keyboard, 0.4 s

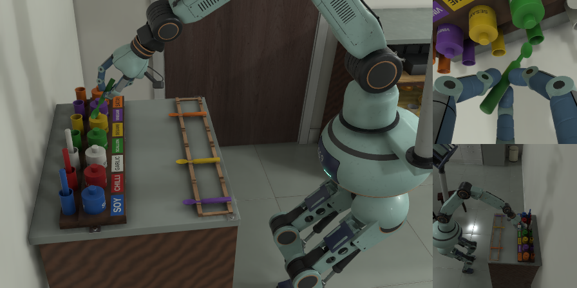R -261 598 1087, -61 79 6, -59 -40 -70, 10, tips 0 -13 147, 12 6 146, -10 7 146. Base. Camera 776, 2 57 82, 100 -4 0

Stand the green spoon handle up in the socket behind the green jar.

> a52 r9 s31 i20 q25 l6 x10
